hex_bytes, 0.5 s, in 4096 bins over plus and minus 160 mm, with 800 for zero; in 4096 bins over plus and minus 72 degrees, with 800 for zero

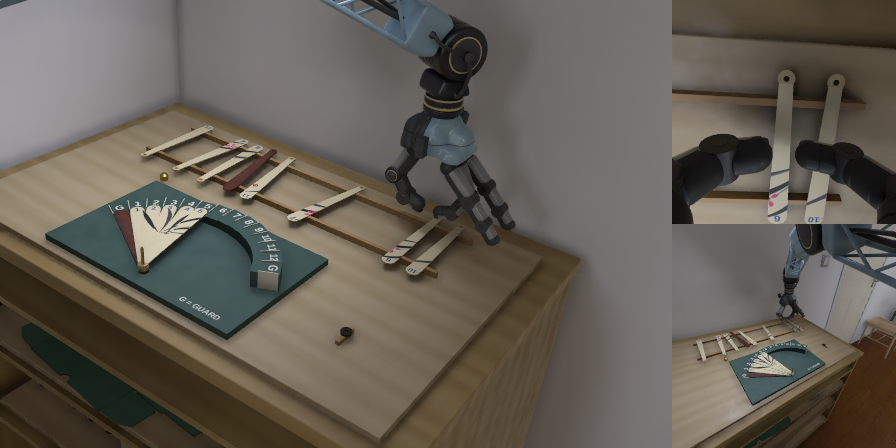R 200 634 1091, 2 100 -3, 83 -3 -56, 16, tips 0 -21 158, 30 125 157, 0 19 160, -30 125 157. Camera 1472, 4 52 85, 100 -7 0

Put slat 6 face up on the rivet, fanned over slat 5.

7E78068747FF803806E51800800800800800800800800800800800800
